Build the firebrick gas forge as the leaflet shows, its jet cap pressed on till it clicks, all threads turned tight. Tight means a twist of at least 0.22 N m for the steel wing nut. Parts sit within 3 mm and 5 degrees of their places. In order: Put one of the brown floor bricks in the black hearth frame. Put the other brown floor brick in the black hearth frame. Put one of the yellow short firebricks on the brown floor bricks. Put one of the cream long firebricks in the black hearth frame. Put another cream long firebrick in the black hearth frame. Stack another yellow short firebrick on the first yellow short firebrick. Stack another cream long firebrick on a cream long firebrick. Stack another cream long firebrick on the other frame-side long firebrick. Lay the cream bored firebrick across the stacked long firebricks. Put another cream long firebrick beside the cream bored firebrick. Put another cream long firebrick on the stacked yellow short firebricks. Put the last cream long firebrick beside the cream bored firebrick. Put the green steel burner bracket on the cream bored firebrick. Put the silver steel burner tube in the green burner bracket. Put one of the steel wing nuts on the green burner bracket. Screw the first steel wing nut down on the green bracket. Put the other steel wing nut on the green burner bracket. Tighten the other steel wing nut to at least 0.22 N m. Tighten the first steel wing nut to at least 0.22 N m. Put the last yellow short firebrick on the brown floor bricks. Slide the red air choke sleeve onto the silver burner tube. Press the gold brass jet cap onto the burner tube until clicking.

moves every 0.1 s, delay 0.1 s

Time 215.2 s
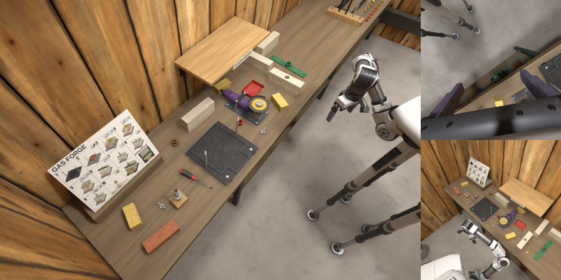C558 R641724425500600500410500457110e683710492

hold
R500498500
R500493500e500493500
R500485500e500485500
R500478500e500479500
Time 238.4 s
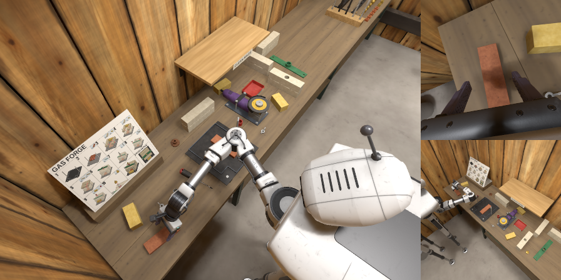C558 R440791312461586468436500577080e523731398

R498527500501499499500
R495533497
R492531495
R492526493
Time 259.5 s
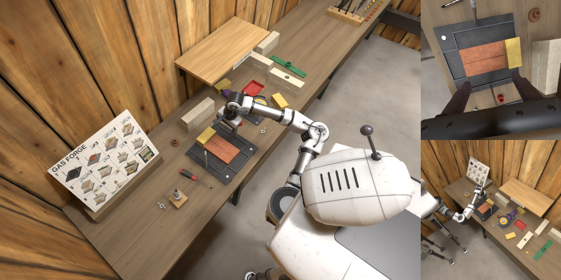C558 R513756430485599507423483561080e605717396

B501491500
B501489500
R501500500 B502487500
B502484500
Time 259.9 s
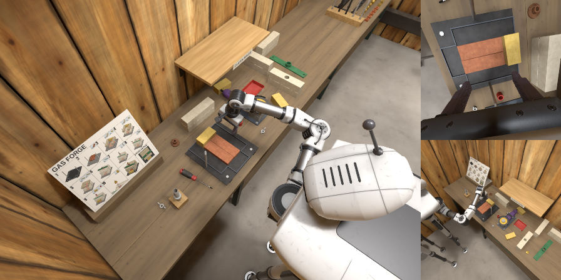C558 R515756433485599507423483561080e607717400

B502482500
B503480499
B503479499
B503477500
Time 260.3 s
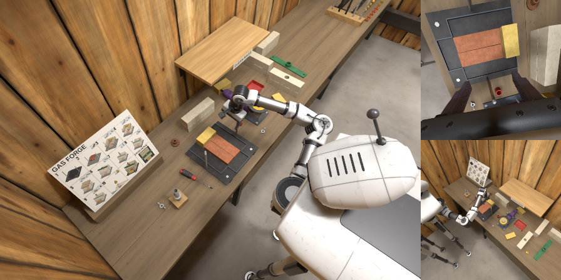C558 R520756441485599507423483561080e612717407

B503475500
B504472500
B504470499
B504469499
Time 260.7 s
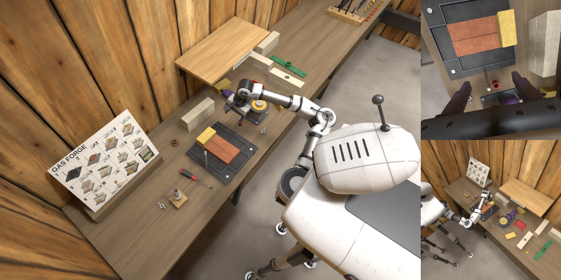C558 R526756451485599507423483561080e618717417

B504467499
B505466500
B505464500
B505463500
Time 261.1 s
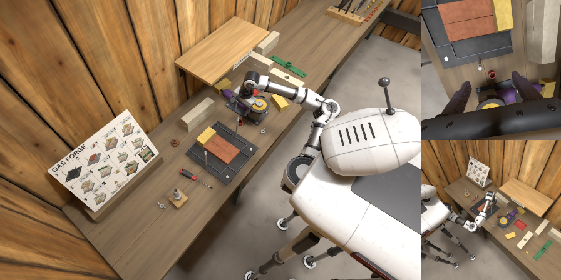C558 R534756464485599507423483562080e626717429

B505461499
B505460499
B505459499
B505458500
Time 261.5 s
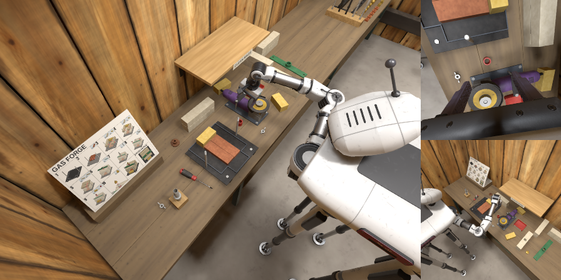C558 R543756479485599507423483562080e635717444

B506457500
B506456499
B506455499
B506454499
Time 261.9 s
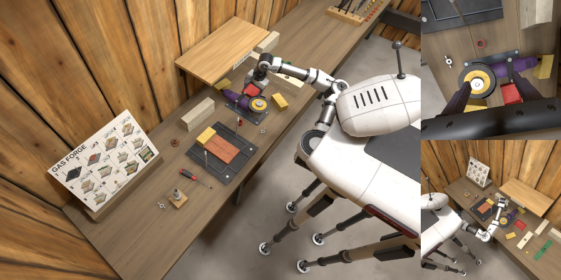C558 R553756495485599507423483562080e646717460

B506454500
B506454499
B506453499
B506453499
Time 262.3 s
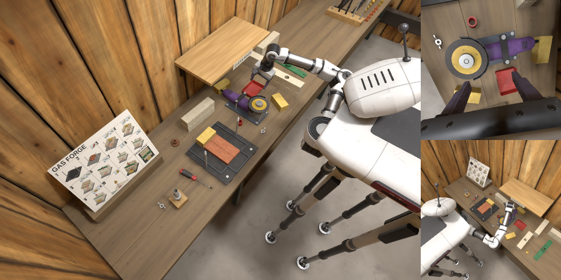C558 R564756512485599508423483562080e656717477

B506453500
B506453500
B506453499
B506453499
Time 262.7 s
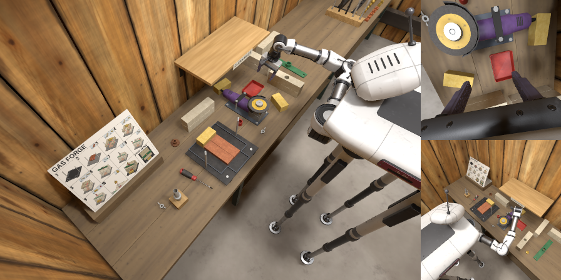C558 R575756529485599508423483562080e667717494

B507453499
B507454500
B506454499
B505455499
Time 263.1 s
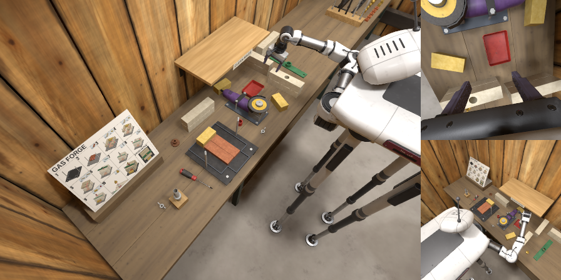C558 R586756547485599508424483562080e678717512

B505456499
B506457500
B506457500
B506458499
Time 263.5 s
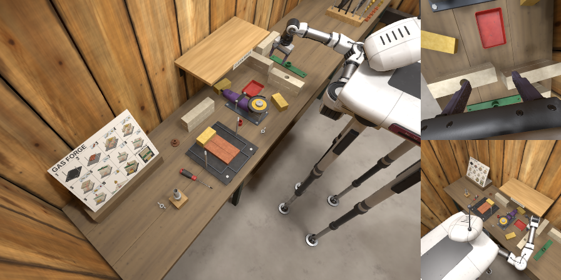C558 R597756563485599508424483562080e688717527

B505460499
B505461499
B505462500
B505464500
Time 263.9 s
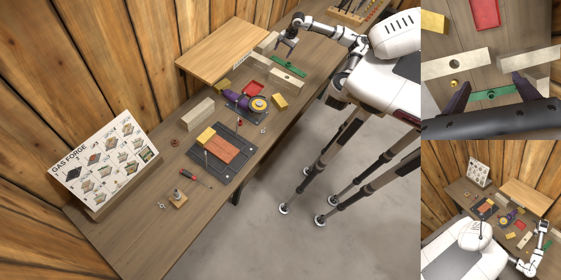C558 R606756577485599508424483563080e698717542

B505465500
B504467499
B504468499
B504470499
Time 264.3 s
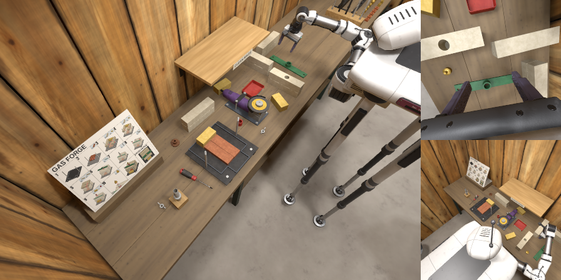C558 R614756590485599508424483563080e706717554

B504472500
B503474500
B503476500
B503478500
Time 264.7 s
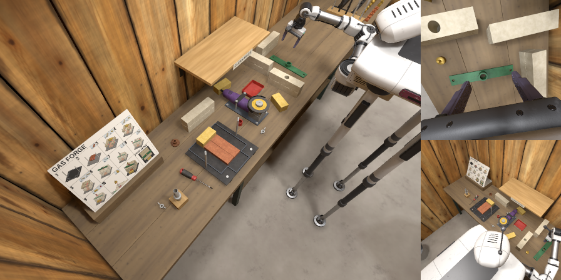C558 R621756600485599508424483563080e712717564

B503480500
B502481499
B502483499
B502486500
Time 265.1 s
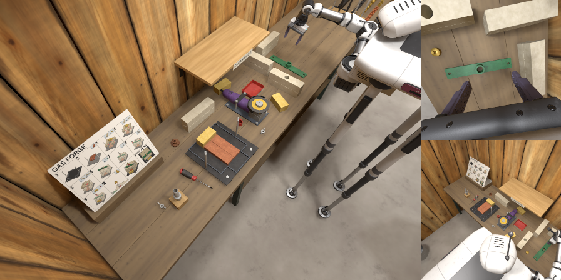C558 R625756607485599508424483563080e717717571

B502489500
B501491500
B501493500
B501495500
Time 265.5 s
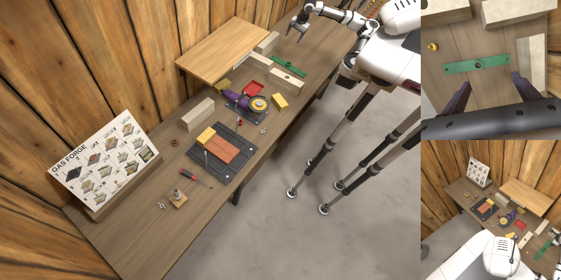C558 R627756610485599508424483563080e719717574

B500497500
hold
hold
hold
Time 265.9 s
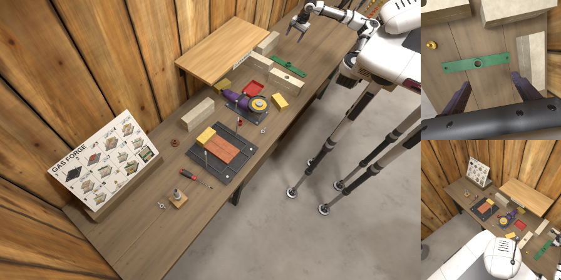C558 R628756611485599508424483563080e719717575

hold
R491504507
R481507515499500499500
R471511522498500497500
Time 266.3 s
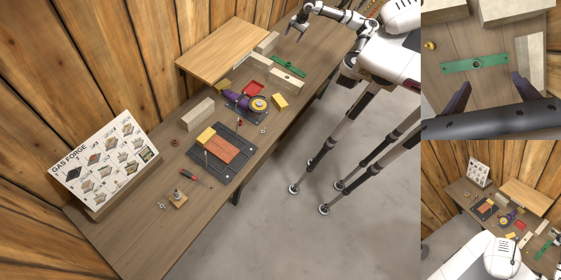C558 R624757614485599507424484563080e715717577

R466514526498500496500
R464515528499500496500
R465515529499501496500
R465515529498501496500
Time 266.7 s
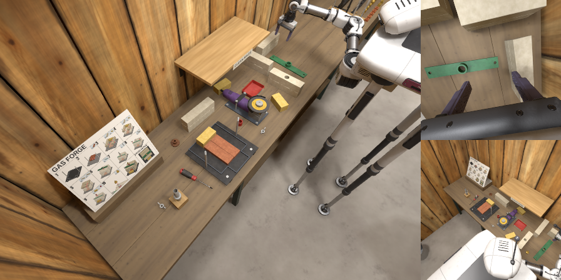C558 R609763625491600504424491564080e695718584

R464515529498500496500
R466515527499500496500
R471515525499500496500
R479513521499501497500
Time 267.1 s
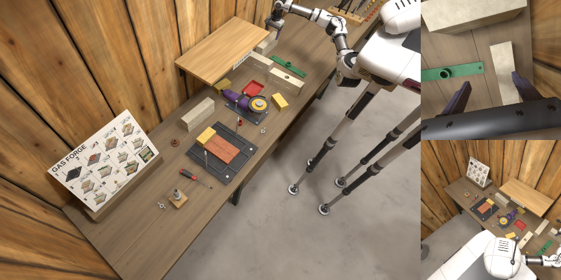C558 R595770636497600500423498564080e671721586

R485510517499501498500
R492506510
hold
hold
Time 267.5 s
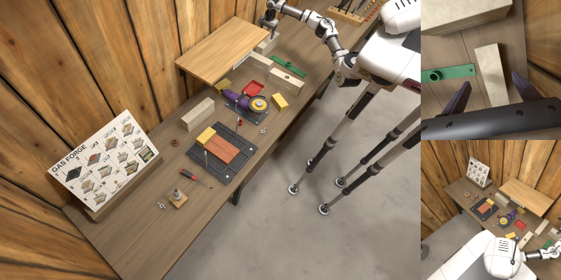C558 R591773641499600499424500565080e662722586

R501500500
R501501501
R507507509
R514513517500499499500
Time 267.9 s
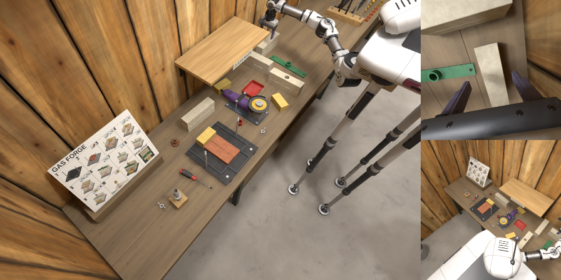C558 R592774642499600500424500565080e662723586

R518516521
R517517522
R517524521
R516531519
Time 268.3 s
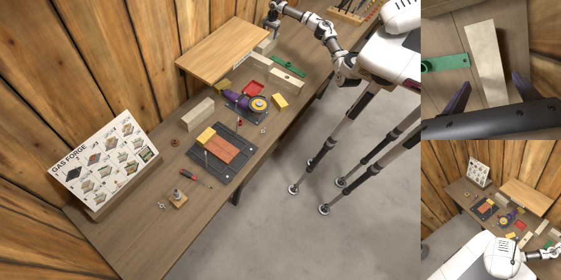C558 R599782651500600499423500564080e661727586

R510529512501500500500
R504521505
R501510501
hold
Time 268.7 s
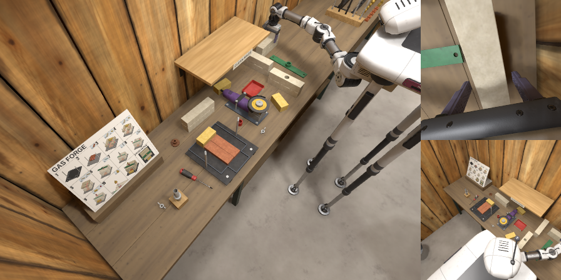C558 R602791655500600500423500564080e661732586

R500500500
R500500500500500500463
hold
hold
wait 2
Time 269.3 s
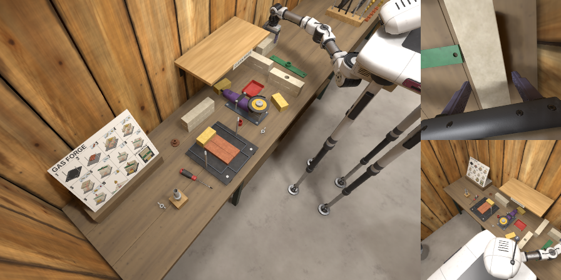C558 R602791655500600500423500564067e661732586

hold
hold
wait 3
R500492500
R500482498500499500500
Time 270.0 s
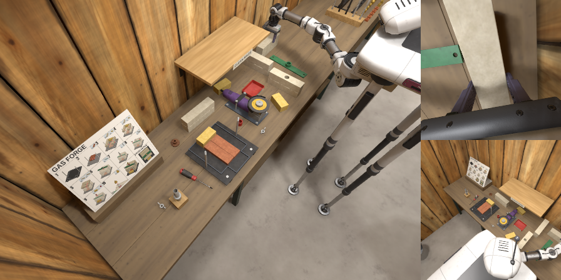C558 R602791655500600500423500564056e661732586

R502469487500494502500
R505461473499490504500
R506463456499487505500
R504472443499486505500
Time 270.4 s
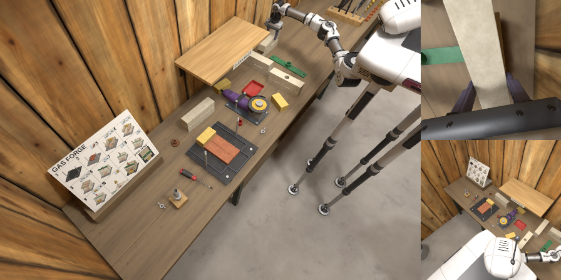C558 R604779647497600500417497556056e676725587

R501483436499487503500
R499490435500488502500
R497494434500488501500
R496495434500488501500
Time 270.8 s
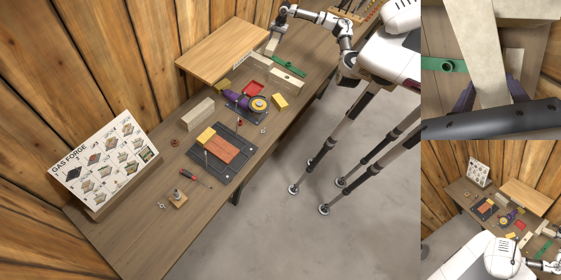C558 R604773621493600500408494539056e692722585

R493497434500488501500
R491498434501488500500e505500499
R490499434501489499500
R488498434500489500500
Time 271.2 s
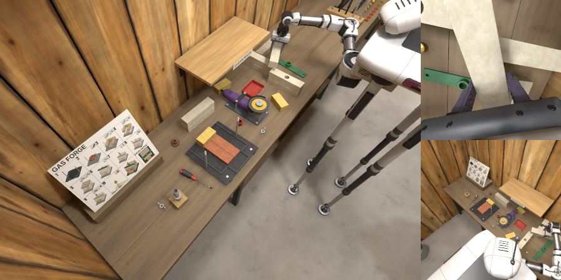C558 R602773593493600501403493523056e695721585

R486497435499489500500
R483497436500490500500
R479496437500490500500
R476493438499490500500
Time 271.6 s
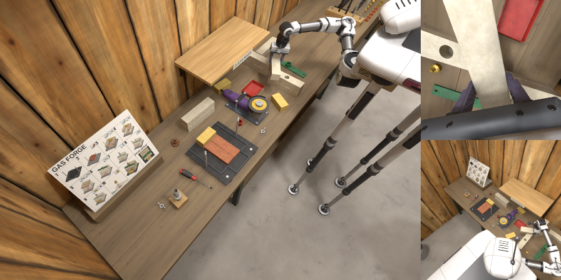C558 R596772566494600501401494508056e685719586

R473491440498490500500
R470490442498491499500
R467488445499491499500
R465486446498491500500
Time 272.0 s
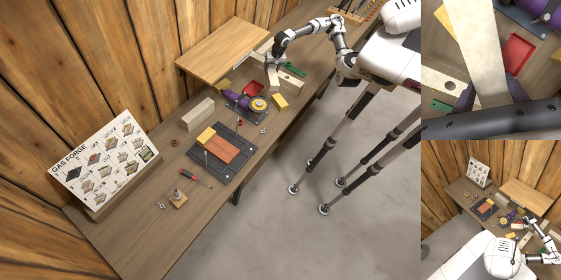C558 R584769541495600499400495494056e662714584

R463484448498491501500
R461483450498492500500
R460483451497492500500
R459483451497492501500
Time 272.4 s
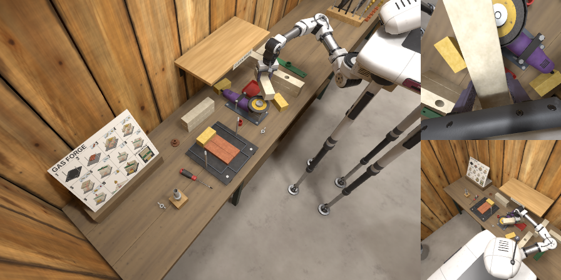C558 R568763519496600496402495481056e638711576

R459482452498492501500
R458482453498492501500
R458483454498492501500
R457483454498492501500
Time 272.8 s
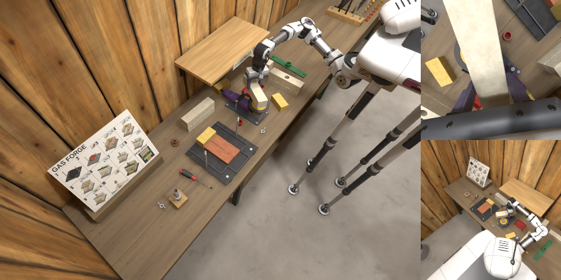C558 R550756498496600492405494470056e617709560

R456484454498492501500
R456486454498492501500
R456490454498492502500
R455494454499491502500
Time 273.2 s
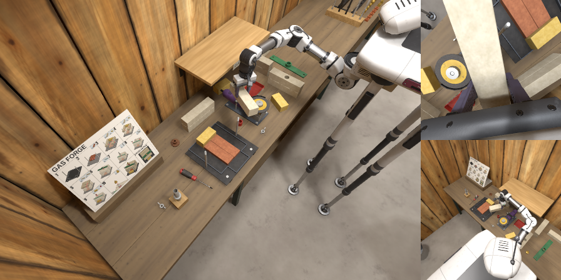C558 R532750477496599489409492459056e600708539

R455500454500490502500
R458508455501489502500
R468526462503486502500
R480544471505483501500
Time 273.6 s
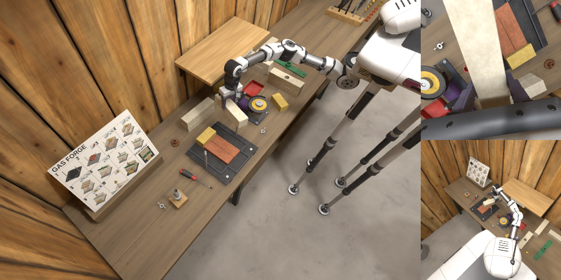C558 R514752457496599489417491445056e589713511

R493554486506483500500
R502554497506486499500
R506546504505489498500
R506534504503492498500
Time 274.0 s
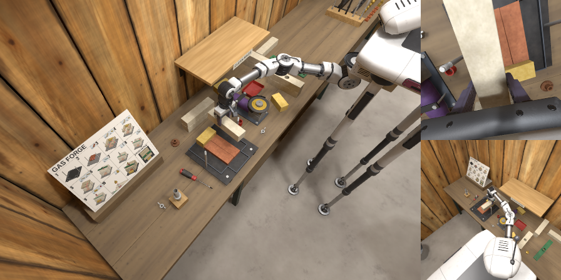C558 R512775451498600497432497427056e587723505

R503518502502496499500
R502505501
hold
hold
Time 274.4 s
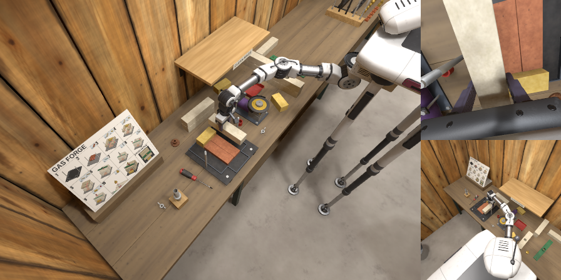C558 R513782452499600500436500424056e587725505

hold
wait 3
R501498501
hold
hold
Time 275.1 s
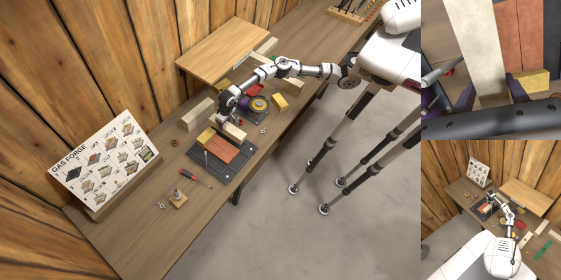C558 R513782453499600500435500424056e587725506

hold
R502500498499499499500
R504505497
R503516498
R501526500
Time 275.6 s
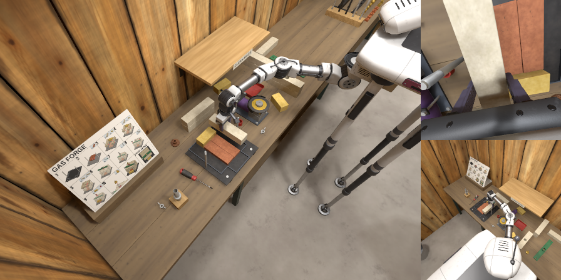C558 R514784452500600499436499423056e587727506

R501530500
R501529500
R501521500
R500512499
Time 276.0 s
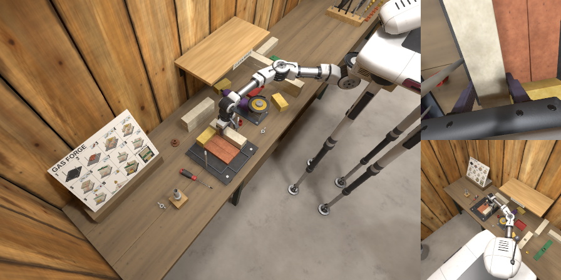C558 R514797452500600500436500423056e586733506

R500504499
hold
hold
R500500500500500500514
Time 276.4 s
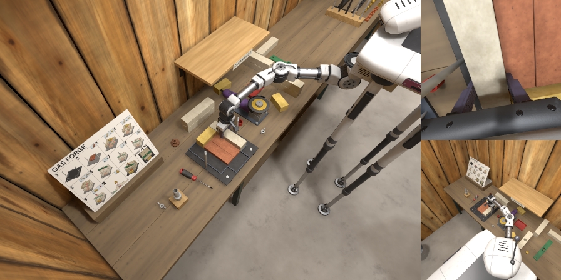C558 R514799452500600500436500423056e586734506

hold
hold
hold
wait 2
R500498500
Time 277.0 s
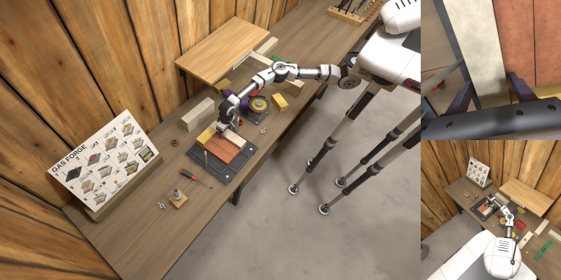C558 R514799452500600500436500423070e586734506

R500487500
R500474502
R501465510499503500500
R504464520499506501510
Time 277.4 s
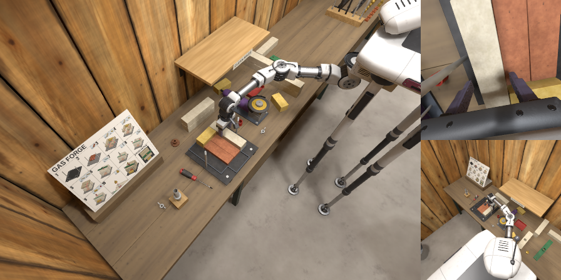C558 R514790453500600499435499424070e587729508

R508468533500510504500
R514474543502513506500
R517483549503514508500
R518490551502514509500
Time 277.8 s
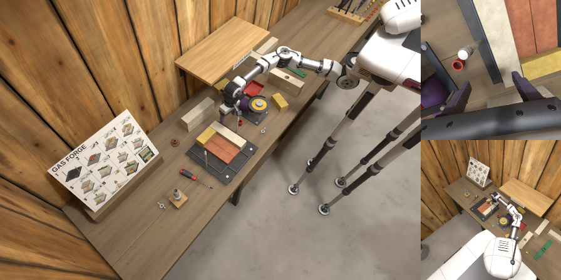C558 R519779470491600502423494436080e592720528

R520496552501514509500
R520498552501513509500
R521501550501512509500
R522504549500512508500
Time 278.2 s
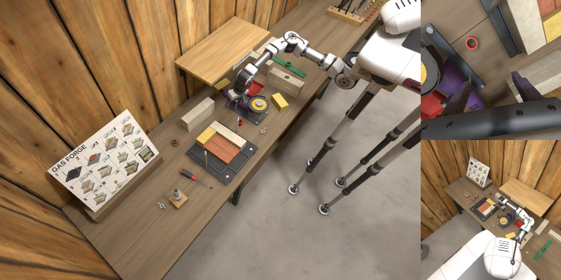C558 R528778492478597506414483452080e606716551

R525505548498512507500
R528504547496512507500
R530503546495512507500e548506540
R530503545494512506500
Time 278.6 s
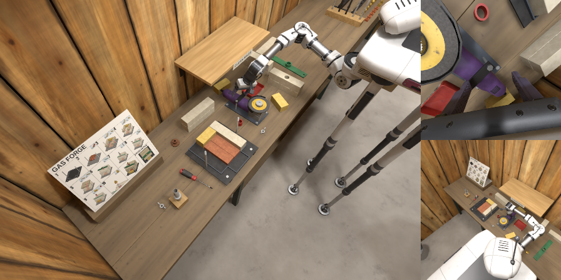C558 R539779513468595507409471470080e625716569

R529504544494512506500
R529504545494512507500
R529503545494512508500
R529502545494512508500
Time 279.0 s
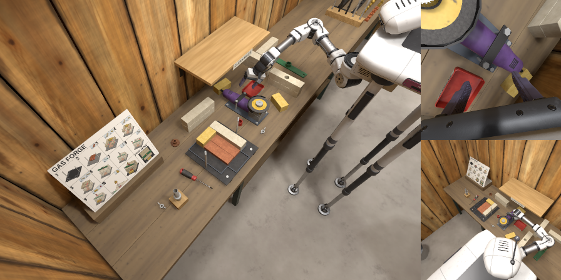C558 R551781532459591504409460489080e649720582

R529501545494512507500
R529500546493511506500
R528497546494510504500
R528495547495510502500
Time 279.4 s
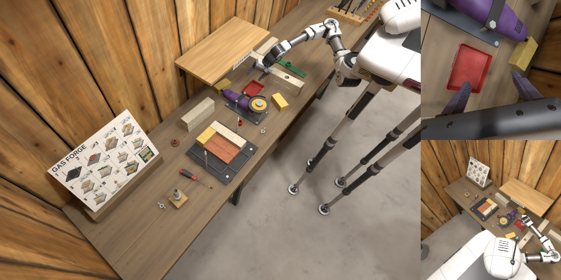C558 R564781552452587503413451508080e674724587

R527494547495511500500
R526494548495511498500
R524494550496510494500
R522494552497510491500
